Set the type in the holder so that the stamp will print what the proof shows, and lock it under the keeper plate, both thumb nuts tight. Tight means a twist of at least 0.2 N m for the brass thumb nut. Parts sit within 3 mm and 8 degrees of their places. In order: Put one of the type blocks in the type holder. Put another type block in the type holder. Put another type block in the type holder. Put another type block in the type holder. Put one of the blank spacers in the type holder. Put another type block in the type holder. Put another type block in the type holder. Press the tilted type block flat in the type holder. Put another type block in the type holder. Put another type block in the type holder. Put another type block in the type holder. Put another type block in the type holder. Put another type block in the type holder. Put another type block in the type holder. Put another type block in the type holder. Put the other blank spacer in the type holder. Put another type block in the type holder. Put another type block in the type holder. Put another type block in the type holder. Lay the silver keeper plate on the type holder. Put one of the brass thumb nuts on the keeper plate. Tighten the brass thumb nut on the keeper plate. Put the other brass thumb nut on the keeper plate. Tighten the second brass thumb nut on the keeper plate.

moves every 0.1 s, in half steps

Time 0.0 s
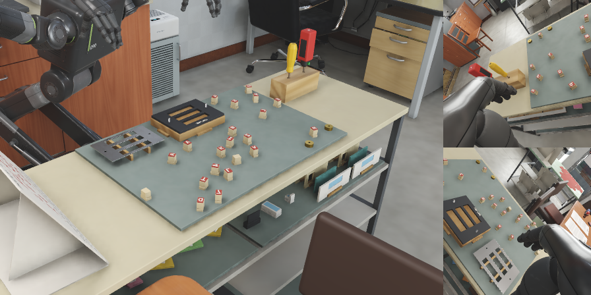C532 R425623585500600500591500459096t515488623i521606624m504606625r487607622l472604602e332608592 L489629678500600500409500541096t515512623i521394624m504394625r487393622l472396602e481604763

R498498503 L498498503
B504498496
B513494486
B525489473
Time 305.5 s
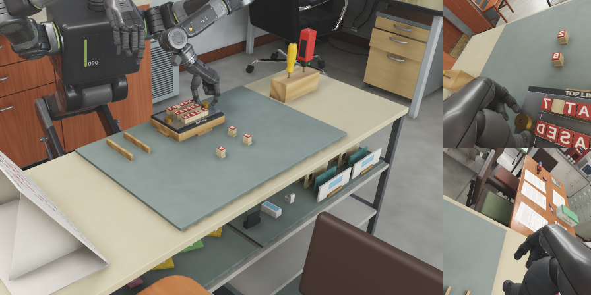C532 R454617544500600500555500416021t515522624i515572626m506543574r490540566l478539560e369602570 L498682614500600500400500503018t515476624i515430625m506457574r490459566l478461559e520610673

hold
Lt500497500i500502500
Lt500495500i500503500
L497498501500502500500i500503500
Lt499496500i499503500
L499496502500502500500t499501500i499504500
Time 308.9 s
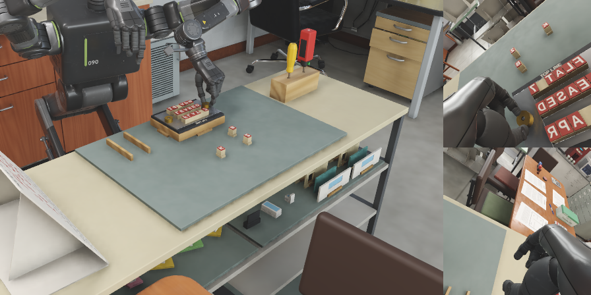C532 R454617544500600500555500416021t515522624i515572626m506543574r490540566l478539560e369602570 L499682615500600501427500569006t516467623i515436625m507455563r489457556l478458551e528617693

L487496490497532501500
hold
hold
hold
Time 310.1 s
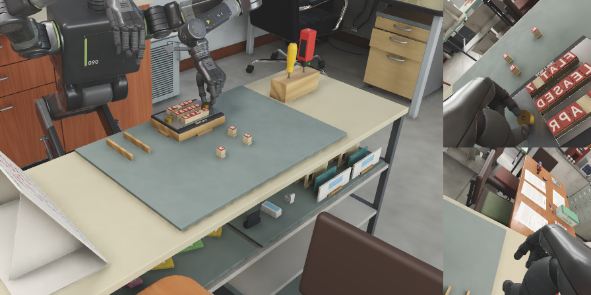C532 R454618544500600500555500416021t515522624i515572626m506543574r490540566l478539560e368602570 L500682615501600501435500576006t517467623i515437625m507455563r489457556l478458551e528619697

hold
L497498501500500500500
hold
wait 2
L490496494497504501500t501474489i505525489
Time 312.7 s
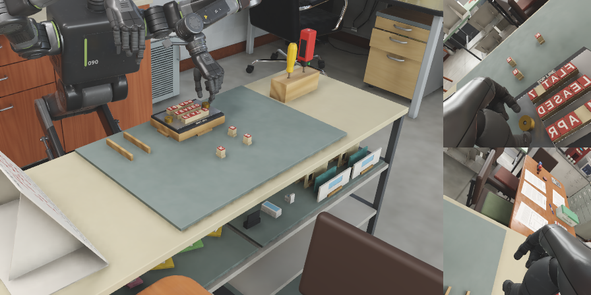C532 R454617544500600500555500416021t515522624i515572626m506543574r490540566l478539560e369602570 L498678613500600500432500574019t515477624i515429625m507456574r490460566l479461560e528616695

L503494499500482500500t500498500i500501500m499500500r500499500l501500500
L502496501500448500500t500495499i500505499m500500499r500500499l500500499e482470449
L497500501501422498500t500504501i500498501m500500501r500500501l500500501
L496502500501410498500
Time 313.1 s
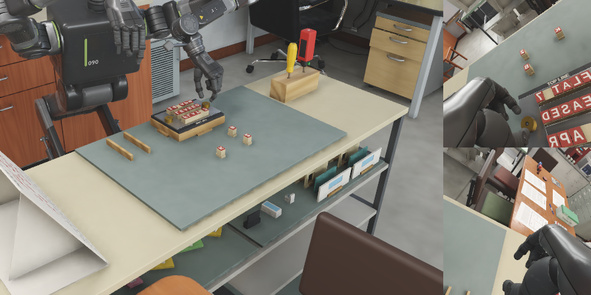C532 R454617544500600500555500416021t515522624i515572626m506543574r490540566l478539560e369602570 L499677613499600500414500550012t515472624i516433625m506456574r490460565l479461559e525612687

L496508500501416498500e467478412
L499516502501434498500e475490433
L498520503501460498500e485500456
L498520503500482500500
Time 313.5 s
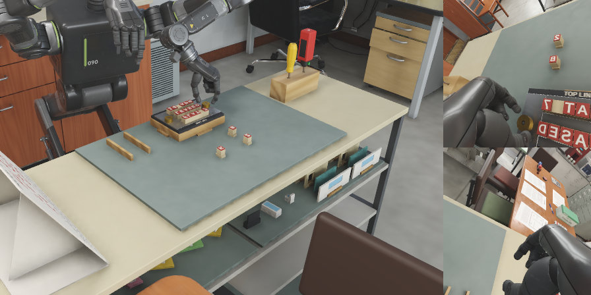C532 R454618544500600500555500416021t515522624i515572626m506543574r490540566l478539560e368602570 L498680613500600500400500506018t515476624i516430626m506456575r490460566l478461560e520609673

L499514502
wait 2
Li499500500
hold
Lt500497500i500503500
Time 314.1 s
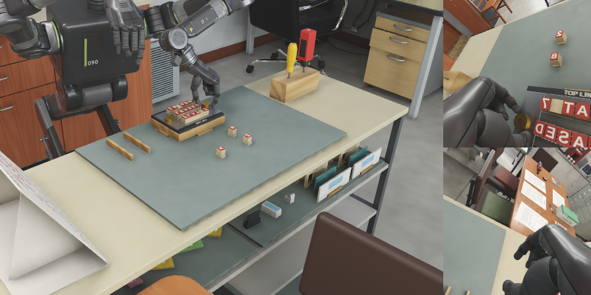C532 R454617544500600500555500416021t515522624i515572626m506543574r490540566l478539560e368602570 L498682613500600500400500504018t515476624i515430626m506456575r490460566l478461560e520610672

Lt500495500i500505500
L499498502t500495500i500506500
L499498502500502500500t500495500i500506500
Lt500501500i501506500
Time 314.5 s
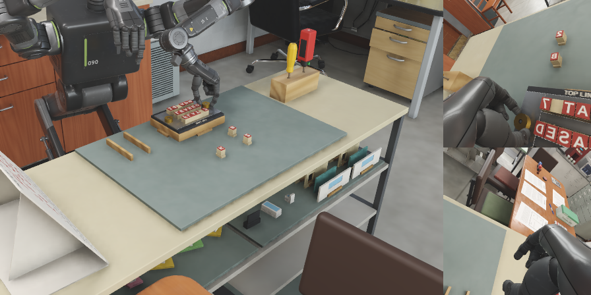C532 R454618544500600500555500416021t515522624i515572626m506543574r490540566l478539560e368602570 L498682613500600500400500504012t515472625i515434626m506456575r490460566l478461560e520610673

L499498502500502500500t500493498i501508498m500500499r500500499
L499498502500504500500t502479493i504521492m500500497r500500497l501500498
Lt504467486i506531485
L497498501500504500500t504465484i506533483m500500497r500500497l501500497
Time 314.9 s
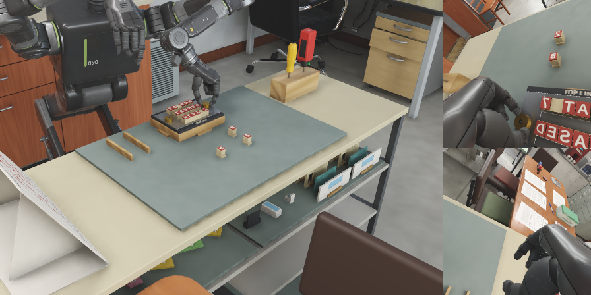C532 R454618544500600500555500416021t515522624i515572626m506543574r490540566l478539560e368602570 L499682613500600500400500506009t515471624i516438625m507456572r490460564l479461558e520610673

L497498501500504500500t504464484i506533483m500500497r500500497
Lm500500497r500500497l501500497
L499498502500502500500m500500497r500500497
Lm500500497r500500497l500500498
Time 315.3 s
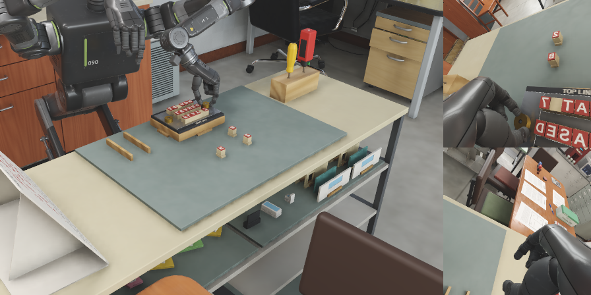C532 R454617544500600500555500416021t515522624i515572626m506543574r490540566l478539560e368602570 L499682613500600500400500509008t515470624i515438625m507456569r490460561l479461555e521610674

Lt505465484m500500497r500499497l500500498
hold
Lm500500497r500499498l500499498
L497498501498510499500
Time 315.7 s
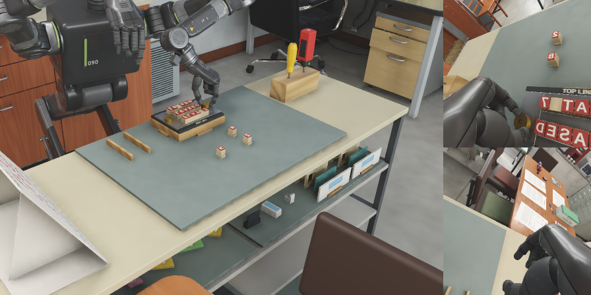C532 R454617544500600500555500416021t515522624i515572626m506543574r490540566l478539560e368602570 L499682613500600500400500509008t515470624i515438625m507456565r490459558l479460553e521610674

L497498501498526499500
L499496502500538500500m500499498r500499499l500499499
L499496502499544502500
L498498499500536500500e512504533
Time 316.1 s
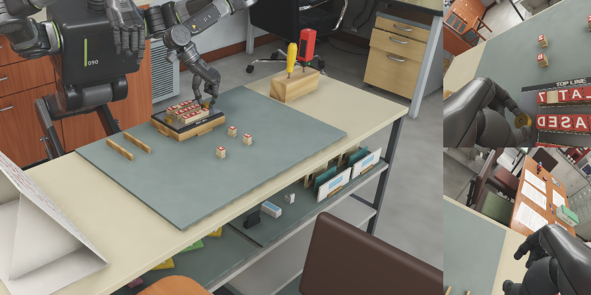C532 R454617544500600500555500416021t515522624i515572626m506543574r490540566l478539560e368602570 L499682614500600500405500531008t519470624i515438625m507455563r490458556l478459551e523612680

L498498499500520500500t500466485r499499499l500499499
hold
hold
Lt497466485i507534483r500499500
L497496498498502499500
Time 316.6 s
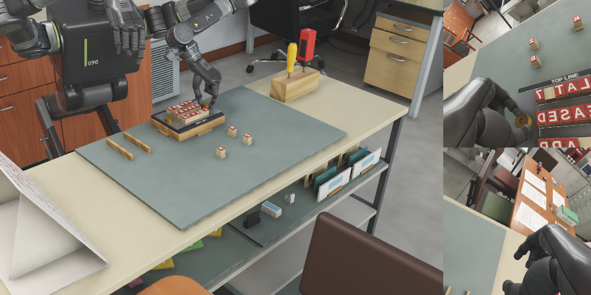C532 R454617544500600500555500416021t515522624i515572626m506543574r490540566l478539560e369602570 L499682614500600500408500539008t520469624i515438625m507455562r490457556l478458551e524612682

L497496498498518499500
L498498499499534502500
L498496499499528502500t496466485
L497496501500514500500
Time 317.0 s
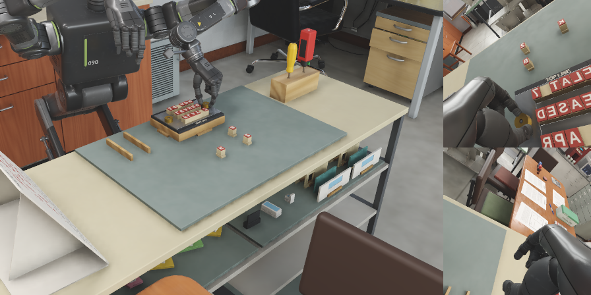C532 R454617544500600500555500416021t515522624i515572626m506543574r490540566l478539560e369602570 L499682614500600500415500553008t522469624i515438625m507455562r490457556l478458551e526614687

hold
hold
Lt493467485i507535482
L496498500499506502500
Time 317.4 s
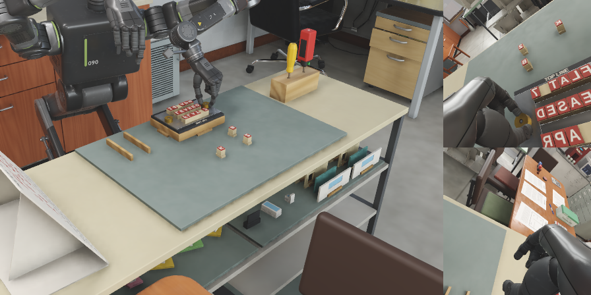C532 R454617544500600500555500416021t515522624i515572626m506543574r490540566l478539560e369602570 L499682613500600500416500554008t522469624i515437625m507455562r490457556l478458551e526614687

L496498500499516502500
L497498501500518500500
Lt492467485
hold
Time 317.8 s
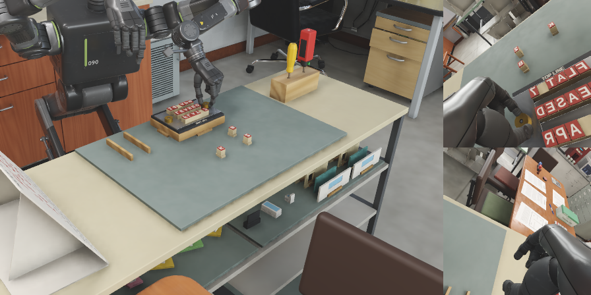C532 R454617544500600500555500416021t515522624i515572626m506543574r490540566l478539560e369602570 L499682614500600500421500561008t522469624i515437625m507455562r490457556l478458551e527615689

L496498500t490467485
hold
Lt496475491i505528488
Lt497491497i502510497
Lt500501500i500499500
Lt499501500i500499500
Lt499502500i500499500
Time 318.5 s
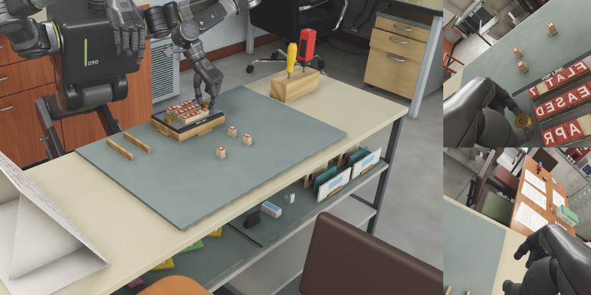C532 R454617544500600500555500416021t515522624i515572626m506543574r490540566l478539560e369602570 L499682613500600500421500561011t523471624i515435626m507455562r490457556l478458551e527615689

L497498501t499502500i500499500
Lt498506500i500496500m500500502r500501501l500501501
Lt496505500i500495499r500501502l501503503
Lt495503500i500495499m500501506r500502506l501502505
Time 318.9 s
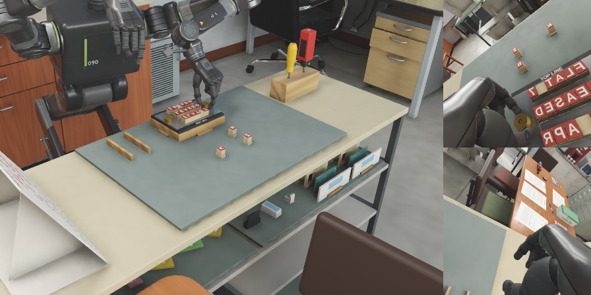C532 R454617544500600500555500416021t515522624i515572626m506543574r490540566l478539560e368602570 L498682613500600500421500562017t521475624i515431625m507455564r490458557l478459552e527615689

Lt495501501i500498500m499500506r500501504l501501503
Li500500501m499500506r500501507l500499504
Lt498500500m500500505l500501504
Li500502500m500501504
